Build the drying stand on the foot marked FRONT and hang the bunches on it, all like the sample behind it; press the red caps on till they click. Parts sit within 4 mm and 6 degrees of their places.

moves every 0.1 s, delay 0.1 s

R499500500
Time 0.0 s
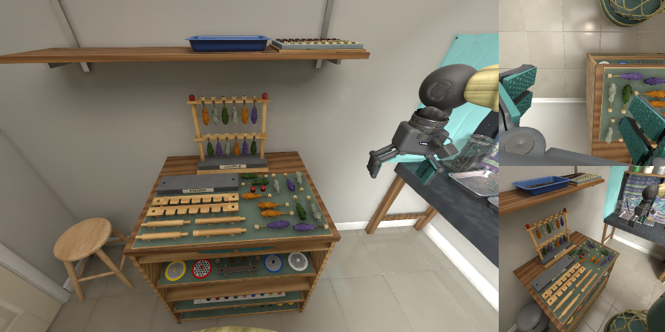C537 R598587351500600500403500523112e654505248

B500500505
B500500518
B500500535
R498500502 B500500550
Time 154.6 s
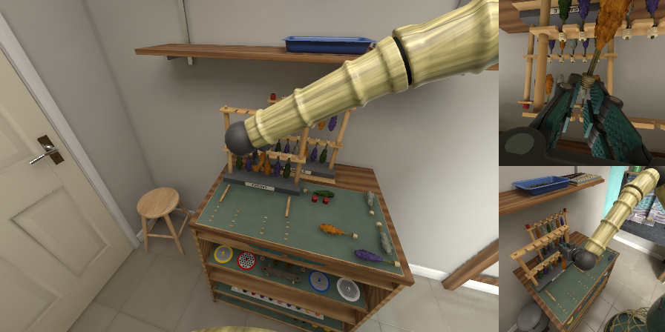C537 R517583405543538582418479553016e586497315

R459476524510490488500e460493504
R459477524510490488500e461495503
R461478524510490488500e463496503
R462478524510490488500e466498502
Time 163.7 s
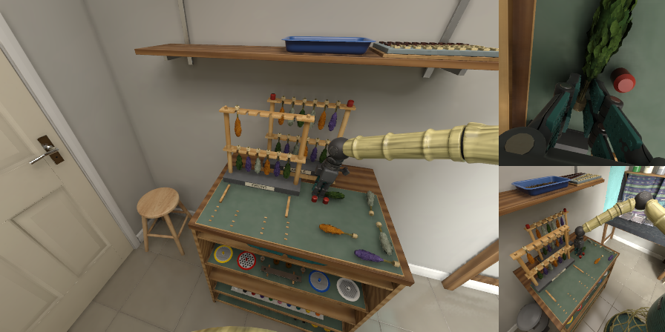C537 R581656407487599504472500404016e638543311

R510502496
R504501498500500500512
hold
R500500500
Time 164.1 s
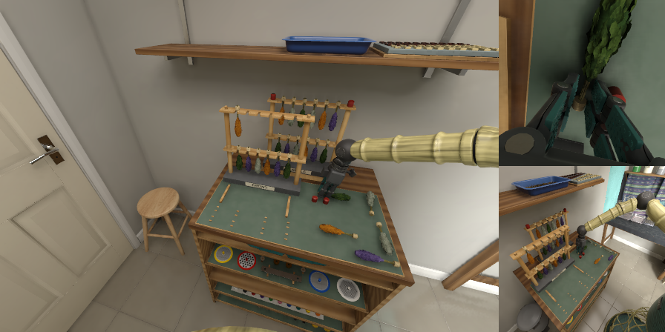C537 R584657406487599504471500404028e640543309

hold
R495500501499500498500
R488500503499500495500
R482501505498500492500
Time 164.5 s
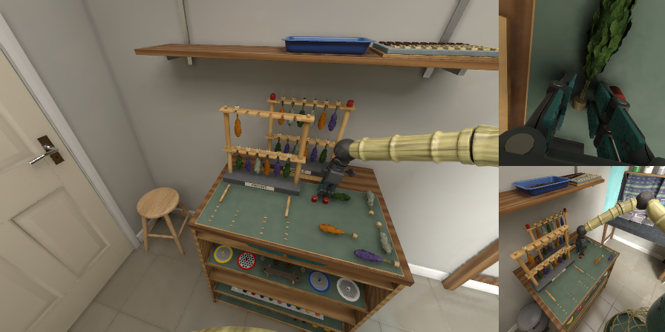C537 R582657406490599503472500404028e637542312

R479502505497500491500
R483501505498500493500
R491500503499500496500e488499509
R497500500500500498500
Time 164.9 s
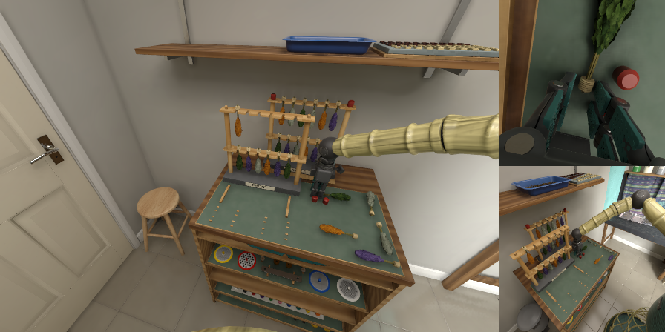C537 R576657408500600500472500404028e628539319

hold
hold
hold
R500499500500500500486
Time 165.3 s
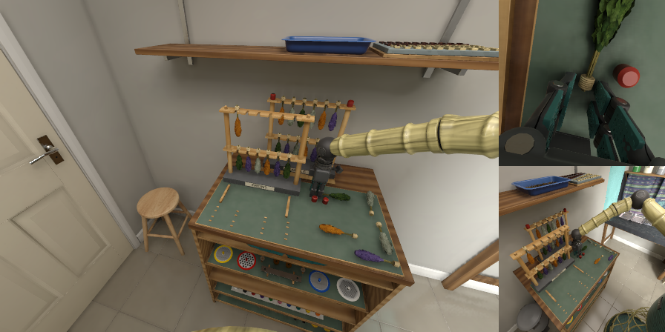C537 R575657408501600500472500404028e627539319

hold
hold
R499500500
R499495500
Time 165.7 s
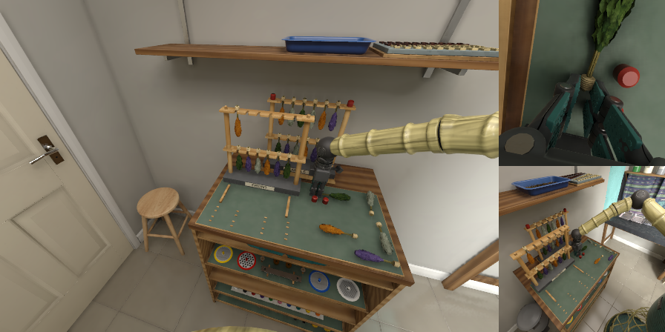C537 R575657408501600500472500404016e627539319

R500487500
R500480499501502500500
R501476498504505501500
R501475497507509502500
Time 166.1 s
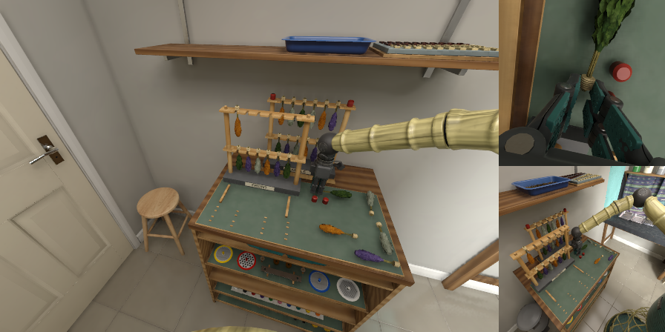C537 R575651408500600501469501405016e627536317

R500475495510512502500e511478479
R497474493512513503500e511477477
R493474492512513504500e507474477
R490473491511512504500e502472479
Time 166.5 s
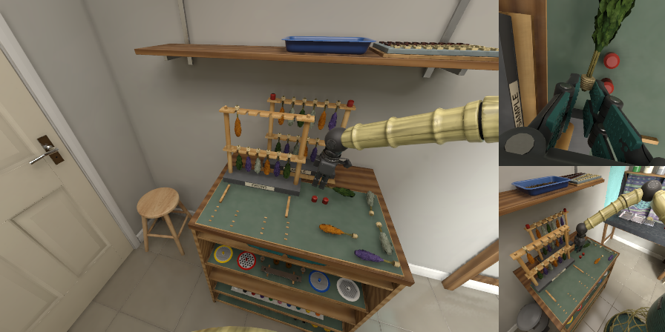C537 R575640406498598517453514413016e631526309

R488472491512512504500e500471479
R486471492512512504500e497471480
R484471492512512505500e493470481
R482471492512512505500e489470482
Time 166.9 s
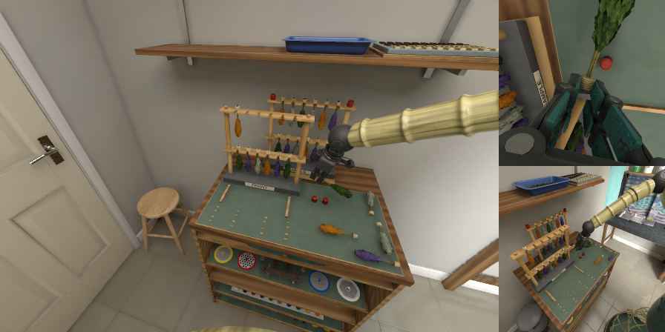C537 R568627402497593538435527429016e630510297

R480470492513511505500e487470483
R479471493513511505500e488474485
R478471494513511506500e490479487
R477471496513510506500e495487490
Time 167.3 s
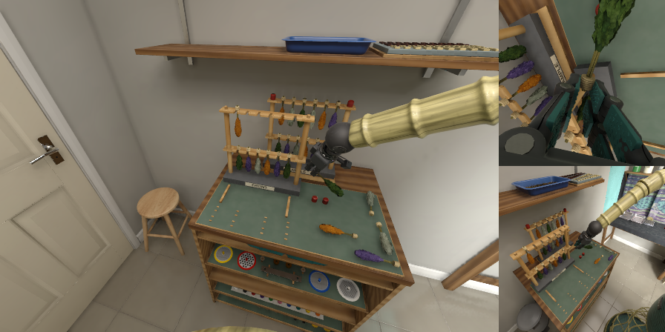C537 R561615399498584554424534445016e626501292

R476470497514510506500
R476471498514510506500
R474472499514510507500
R474473500514510507500
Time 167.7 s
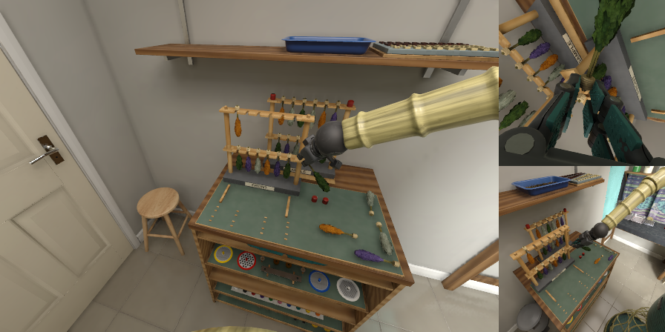C537 R550602398501571570414536464016e625497289

R473473502514510507500
R473473503515509507500
R472473505515509506500
R472475507514509506500
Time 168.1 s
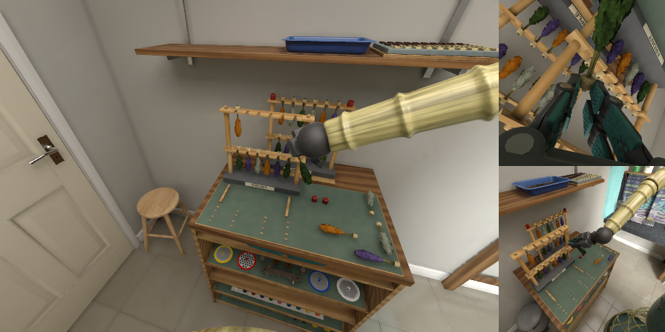C537 R539590399505554584407532485016e623498292

R471476509514509507500
R472477511515508507500
R473477512515508506500
R472478515515508506500e469506526
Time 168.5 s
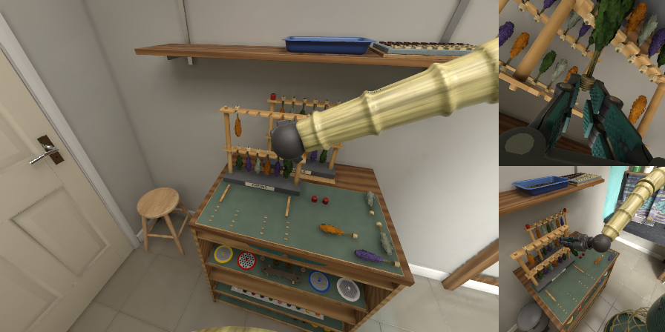C537 R527580403512536592403524503016e613498301

R471479517516508506500
R472481519516508506500
R473481521515508506500
R475484521514508506500
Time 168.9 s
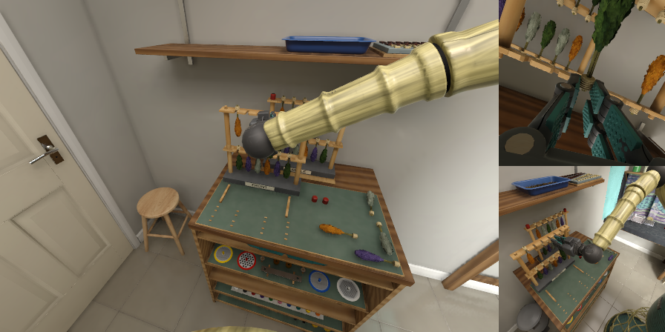C537 R515570411521516596403512519016e599500312

R478487520513506505500
R484491516510504504500
R491494511506503503500
R496496505503502501500
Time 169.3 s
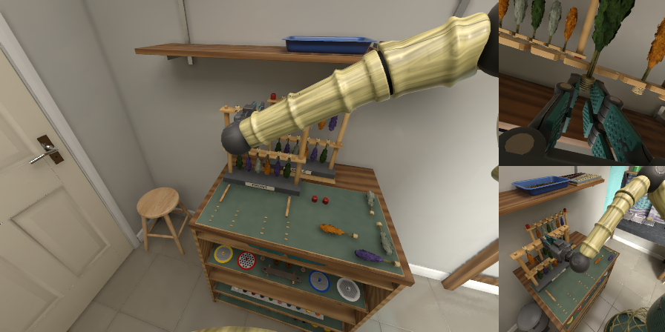C537 R506565419528502596404501528016e586503320

hold
R499500500
hold
hold
R502499506
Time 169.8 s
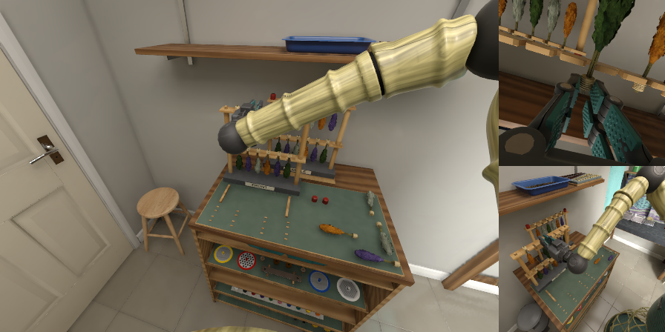C537 R506564420530500596404501530016e583504322

R503499512
R505500517e503507504
R505500518
R505500516
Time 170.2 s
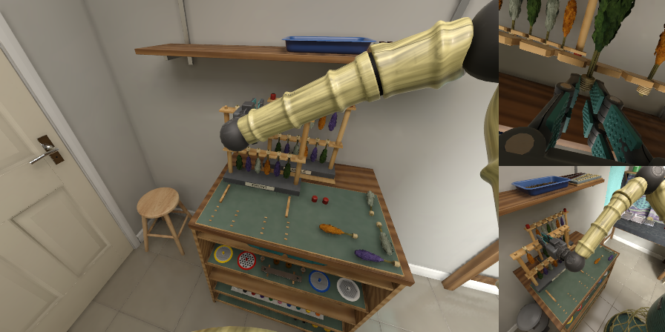C537 R507564424530500596404501530016e584505323

R503500512
R501501506
R500503502500500500512
hold
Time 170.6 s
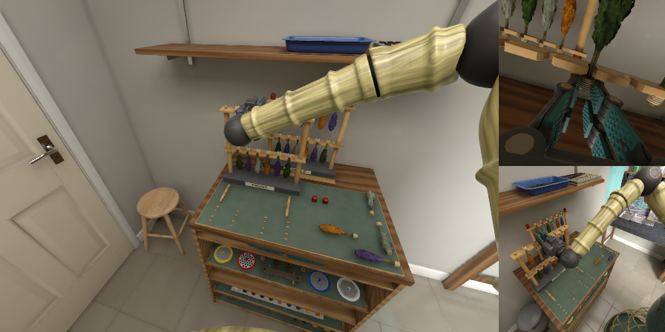C537 R509565430530500596404501530016e584507324

hold
hold
R499499498
R497499491
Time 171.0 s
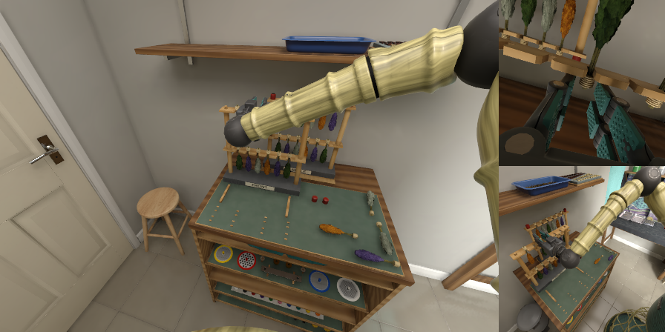C537 R509565430530500596404501530028e584507324

R495498483500500500504
R493497475499501501500
R493497471498502503500e502494496
R498501476495505507500
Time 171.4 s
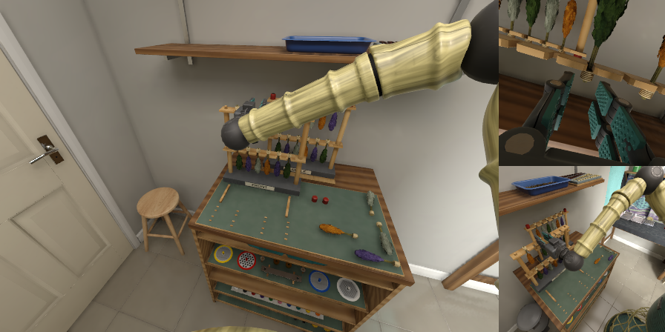C537 R507564423530501595405500530032e584505322

R505505484492508511500
R511509488491509513500
R515511488491510513500
R518514486491510513500
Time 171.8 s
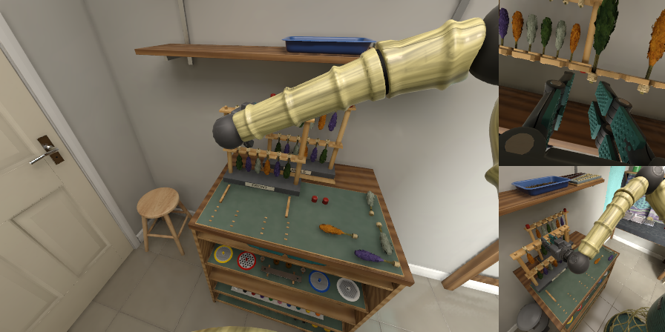C537 R508567415538515591409490539032e587506322

R521516485491510513500
R524519484491510513500e525516501
R525520484492510513500e527518500
R527522483492511513500e529517498
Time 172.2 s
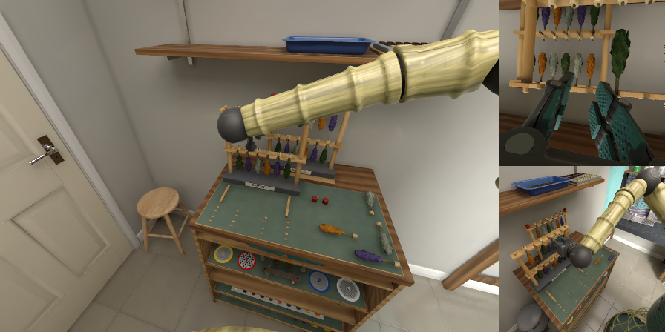C537 R517573408546535582419479554032e596512322

R528522482492511513500e529516496
R530523481491511513500e532519495
R531524481492511513500e533520494
R533526481492511513500e534521492
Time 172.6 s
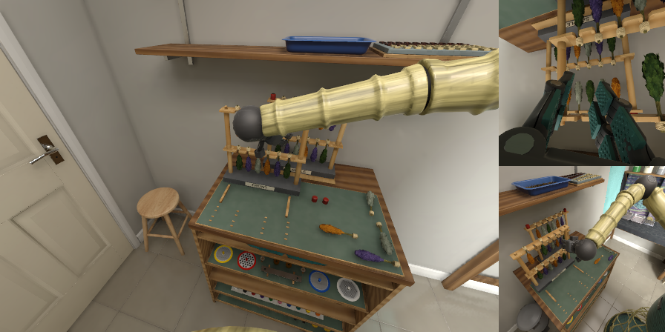C537 R529583400549553569434471569032e609519321

R532527480492511513500e535521489
R533527480492511512500e536523487
R534527480492511512500e536523485
R534528479492511513500e537524482
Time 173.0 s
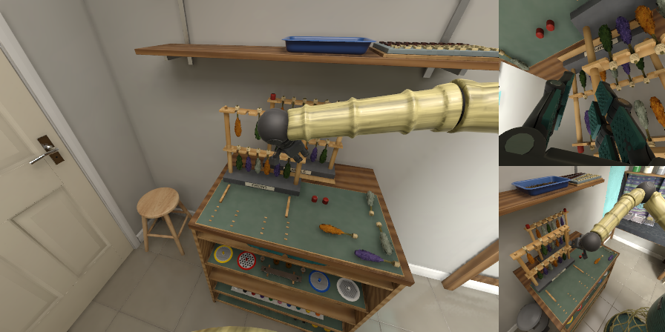C537 R543595391547570554452469582032e625529316

R535528478492512513500e538525479
R535528477492512512500e537525477
R535529477493512512500e537526474
R535529478493511512500e536526471
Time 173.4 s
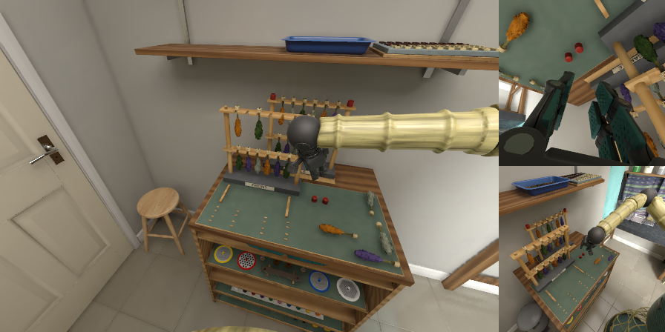C537 R558607381540583538473471592032e641539306

R535529477492511512500e536526468
R535529476492512512500e535527466
R535530476493513512500
R535530476493512512500
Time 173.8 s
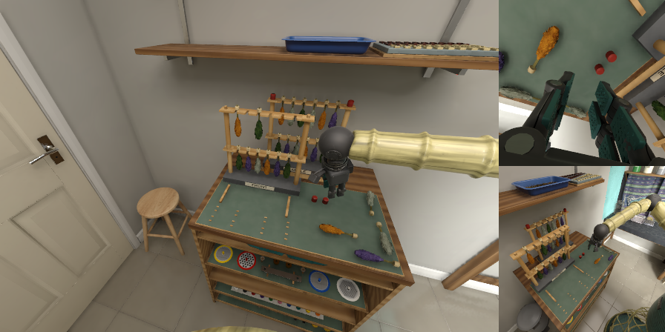C537 R574620371529593523494478597032e657551293

R534529475493512512500e529526459
R533530474493512512500e527528458
R532529475493512512500
R528524478494510510500
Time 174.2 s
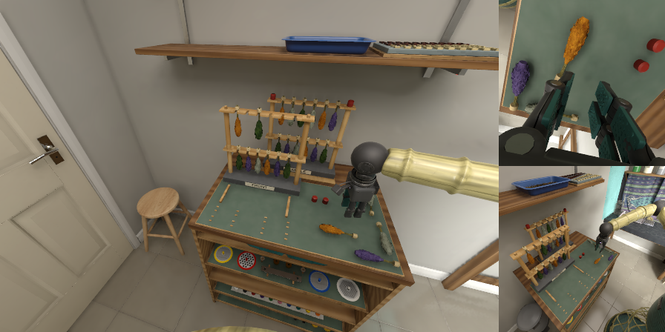C537 R589634360514599509516489598032e669562275

R522520481495509508500
R514514487496506505500
R508508493498504503500
R504503497
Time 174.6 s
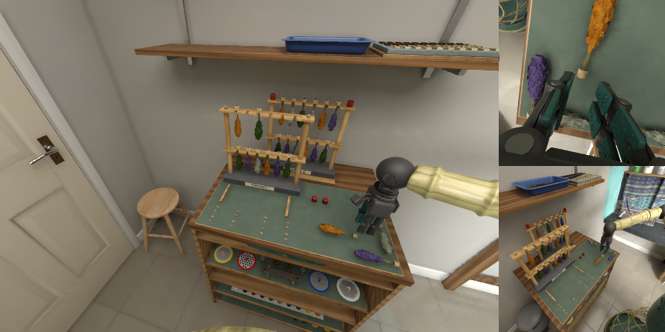C537 R598643352502600501529499596032e675568261

hold
hold
hold
hold
hold
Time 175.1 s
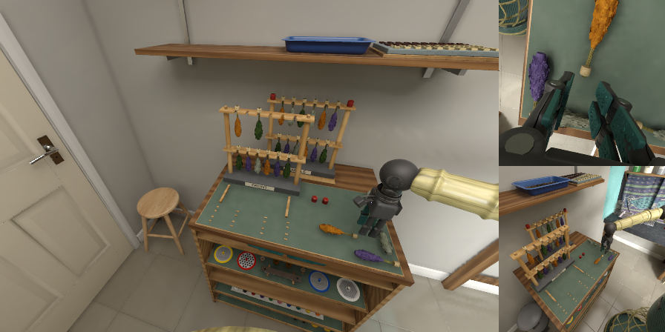C537 R600644351501600500531500595032e676569259

hold
R498499501
hold
R499500500
hold
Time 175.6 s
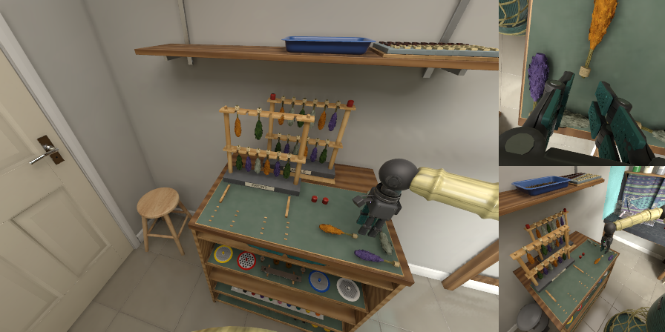C537 R599643351501600500531500595032e676569260

hold
R501510500499499500500
R502520500499498500500e501511501
R501525500500498500500
R500524500
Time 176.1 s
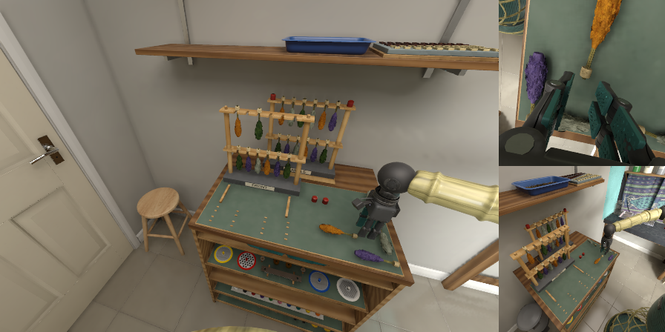C537 R600649351501600499529501596032e676572260

R499518500
R499513500
R499507499
R500503499
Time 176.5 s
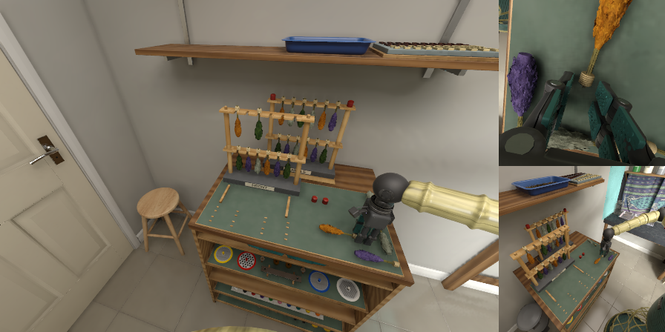C537 R600657351501600499529500596032e676574261

R500501500
hold
hold
R499499500500500500482
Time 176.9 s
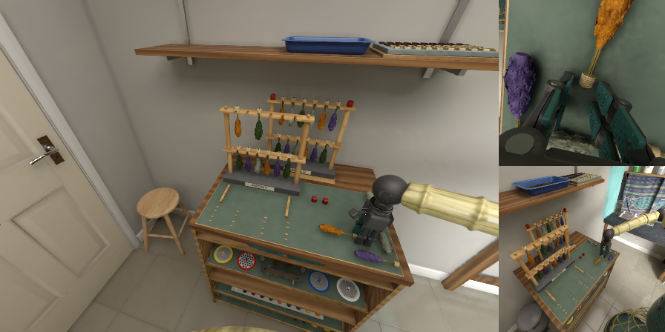C537 R600658351501600499529500596032e675574261

hold
hold
hold
R499495500
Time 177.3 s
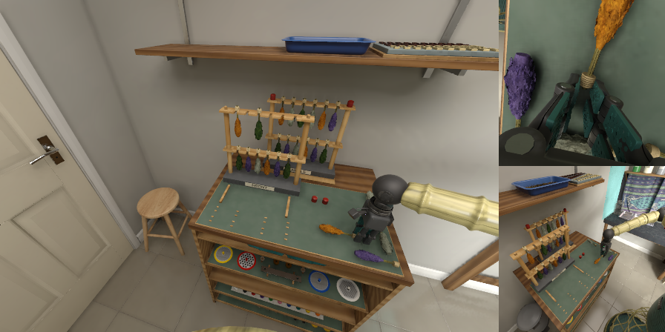C537 R600658351501600499529500596016e675574261

R500486500
R499479501501499498500
R497476502503497495500e498493503
R492474506505494491500
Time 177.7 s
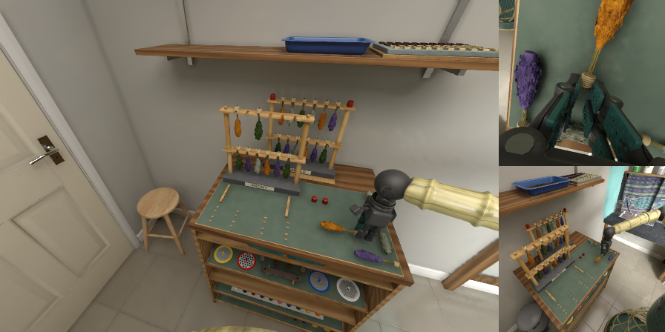C537 R600651351503600501528498596016e675572261

R487475510506492487500
R482475514506491485500
R478474516507490485500
R475474518507490486500e481481535
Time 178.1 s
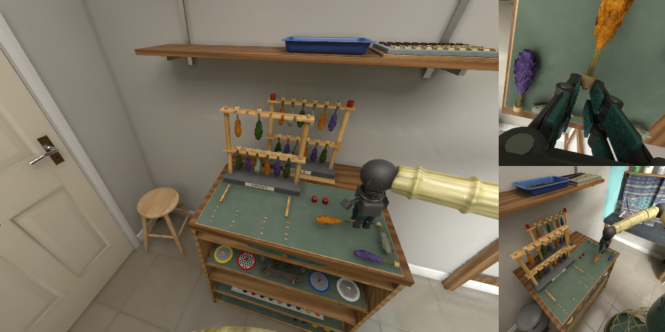C537 R593639357523596513512484598016e670563273

R474473519507490486500e478481537
R473473520507490486500e475478537
R472473520507490486500e472477537
R471473520507490486500e472479535
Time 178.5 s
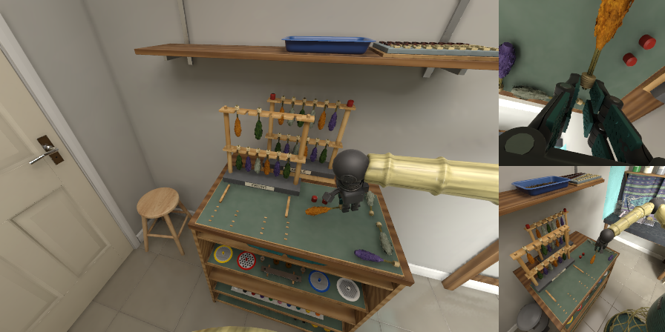C537 R581627366540588527492474596016e660554289

R471473521507490486500
R471473522507489486500
R471473522507489486500
R471471521507489486500e467477526
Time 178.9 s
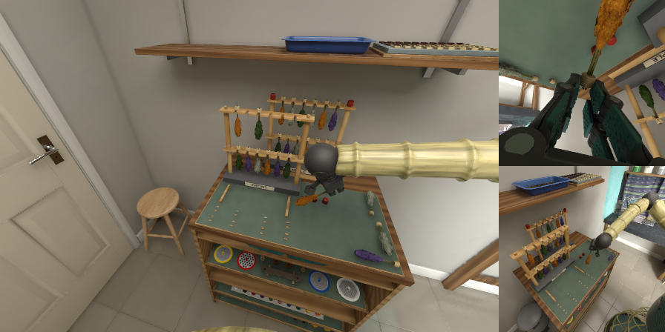C537 R569615375552574543471468590016e646542303

R471472521507489486500e468479523
R472473522507490486500e467478521
R473473522507490486500e467477518
R472471522507489486500e469476515
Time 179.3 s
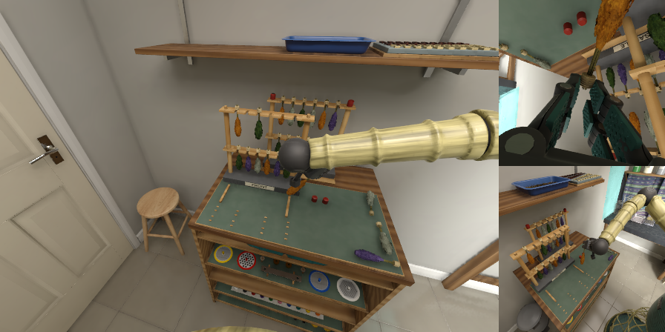C537 R559604384557560556453468582016e635535311

R473472521507489486500e470477512
R474472521507489487500e471477509
R474472521507489487500e473479507
R475472520507489486500
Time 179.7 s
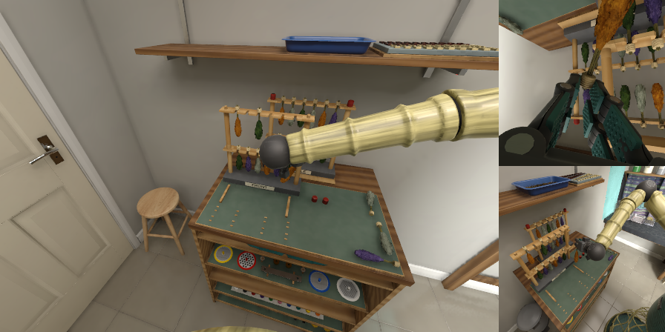C537 R547592393557542571434472570016e621525316

R477473520506488486500
R478472520506488486500e468463494
R479472519507489486500e467461492
R479471518507489486500
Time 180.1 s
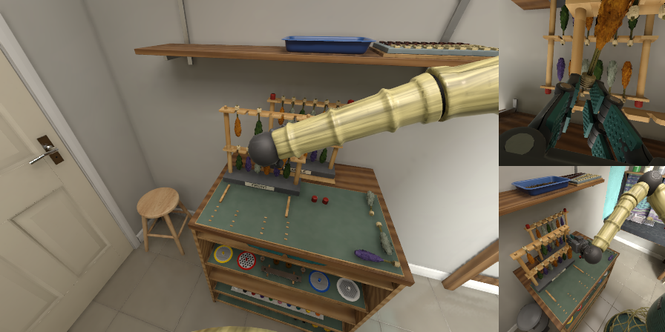C537 R536578404550520584417484554016e605509316

R480473519506489487500
R485476517506489488500
R488478514505491489500
R490483510504493492500
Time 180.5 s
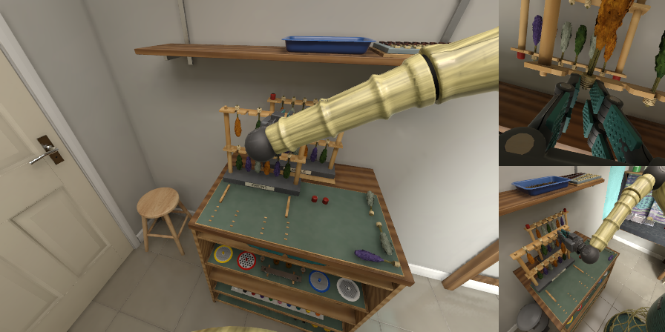C537 R530569410541506591409495541016e599503314

R493490507502495495500
R497495504501497497500
hold
hold
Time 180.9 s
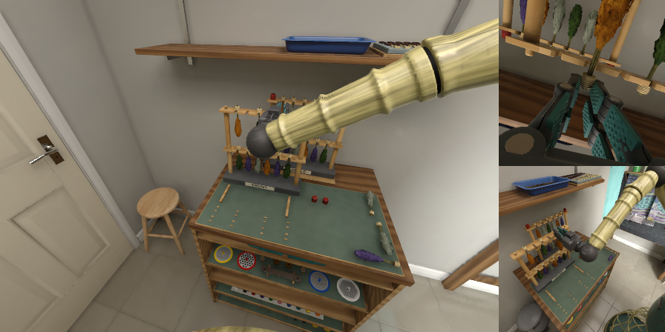C537 R527564413535500594406501535016e597500313

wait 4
R500500499
hold
hold
R500500500
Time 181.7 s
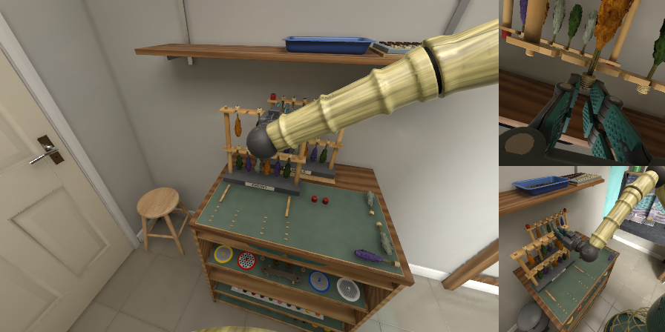C537 R528565413535500594406501535016e598500313

hold
R500500501
R501499506
R502499512
R504499517
R505500519
